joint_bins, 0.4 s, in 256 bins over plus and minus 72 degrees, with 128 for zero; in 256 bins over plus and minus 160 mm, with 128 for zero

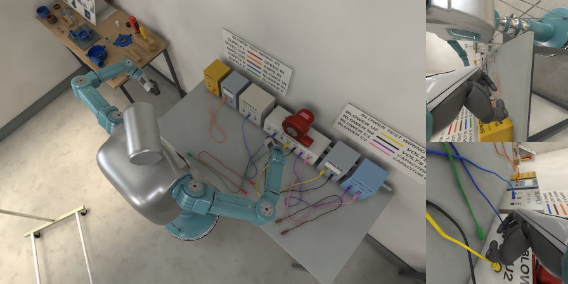R joints 55 56 -68 86 87 -26 -76, 586 -294 44, 63 -13 -77, 20 98 0, 12, tips 18 28 106, 18 66 107, 7 44 74. L joints 59 94 -75 93 148 -67 -153, 381 432 139, 58 -28 -77, 43 90 0, 13, tips 17 -27 107, 17 -67 108, 7 -44 74. Torso joints 352. Base. Camera 26 -528 1358, 23 35 -91, 68 -72 -11

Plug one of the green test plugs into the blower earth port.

127 128 128 128 128 129 127 34 127 128 128 128 128 128 128 128 128 128 128 128 128 128 128 128 35 128 128 128 128 128 128 128 128 128 128 128 128 128
